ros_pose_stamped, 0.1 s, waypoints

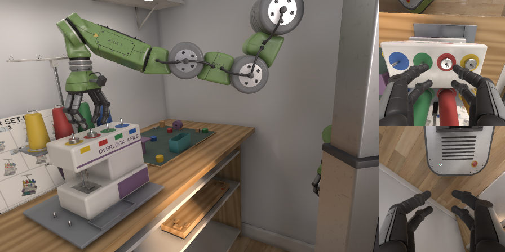R 229 -117 650, 0 0 -100, 0 100 0, 40, tips 18 -28 146, 18 28 147, -18 28 147, -18 -28 147. L 156 736 1065, 1 3 -100, -76 64 1, 46, tips 18 28 147, 18 -34 147, -18 -27 146, -18 28 147. Base. Camera -594 520 1236, 96 -10 -27, -13 -99 -7
right_pose: {position: {x: 0.2287, y: -0.1171, z: 0.6497}, orientation: {x: 0.000, y: 1.000, z: -0.001, w: 0.001}}
right_gripper: {position: 0.0398}
right_thumb: {thumb_x: 0.0184, thumb_y: -0.0282, thumb_z: 0.1462}
right_index: {index_x: 0.0184, index_y: 0.0276, index_z: 0.1466}
right_middle: {middle_x: -0.0184, middle_y: 0.0276, middle_z: 0.1466}
right_ring: {ring_x: -0.0184, ring_y: -0.0276, ring_z: 0.1466}
left_pose: {position: {x: 0.1555, y: 0.7360, z: 1.0648}, orientation: {x: -0.422, y: 0.907, z: 0.011, w: 0.010}}
left_gripper: {position: 0.0459}
left_thumb: {thumb_x: 0.0182, thumb_y: 0.0282, thumb_z: 0.1469}
left_index: {index_x: 0.0184, index_y: -0.0336, index_z: 0.1474}
left_middle: {middle_x: -0.0184, middle_y: -0.0270, middle_z: 0.1461}
left_ring: {ring_x: -0.0184, ring_y: 0.0276, ring_z: 0.1465}
base: {forward: 0.0000, left: 0.0000, turn_left: 0.000}

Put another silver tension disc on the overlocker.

right_pose: {position: {x: 0.2293, y: -0.1182, z: 0.6492}, orientation: {x: 0.000, y: 1.000, z: 0.000, w: 0.001}}
right_gripper: {position: 0.0399}
right_index: {index_x: 0.0184, index_y: 0.0279, index_z: 0.1466}
right_middle: {middle_x: -0.0184, middle_y: 0.0279, middle_z: 0.1466}
right_ring: {ring_x: -0.0184, ring_y: -0.0279, ring_z: 0.1466}
left_pose: {position: {x: 0.1955, y: 0.6837, z: 1.1016}, orientation: {x: -0.420, y: 0.907, z: 0.008, w: 0.012}}
left_gripper: {position: 0.0407}
left_thumb: {thumb_x: 0.0182, thumb_y: 0.0281, thumb_z: 0.1470}
left_index: {index_x: 0.0184, index_y: -0.0291, index_z: 0.1465}
left_middle: {middle_x: -0.0184, middle_y: -0.0274, middle_z: 0.1462}
left_ring: {ring_x: -0.0184, ring_y: 0.0265, ring_z: 0.1458}
base: {forward: -0.0010, left: 0.0000, turn_left: 0.000}
